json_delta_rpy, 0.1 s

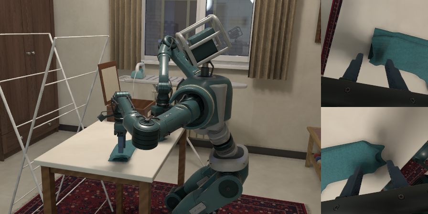R 232 -34 54, 1 0 -100, -68 -73 -1, 50. L 320 286 60, 0 0 -100, 22 -98 0, 47. Base. Camera -142 1445 550, 24 -94 -24, -97 -26 3

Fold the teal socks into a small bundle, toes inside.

{"right": {"position": {"x": -3.5, "y": 3.9, "z": 9.2}}, "left": {"position": {"x": -5.1, "y": -1.5, "z": 12.6}, "rotation": {"roll": 0.0, "pitch": 0.2, "yaw": 0.0}}}
